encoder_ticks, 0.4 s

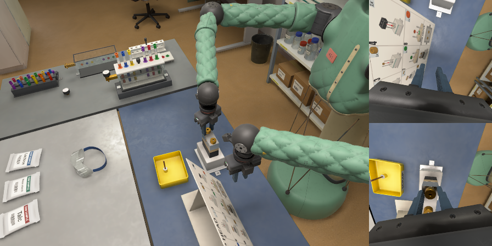R joints 96 22 -101 97 94 -81 141, 770 55 979, 0 0 -100, -92 -39 0, 33. L joints 118 56 -122 108 101 -77 -39, 749 348 1039, 0 0 -100, -100 -7 0, 29. Torso joints 672. Camera 1017 800 1863, -13 -67 -73, -96 26 -6
3143,2298,901,3147,3118,1129,3653,33,3387,2684,658,3274,3202,1173,1599,29,672

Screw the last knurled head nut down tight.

3143,2299,909,3146,3120,1123,3067,33,3391,2684,659,3274,3206,1169,1598,29,666
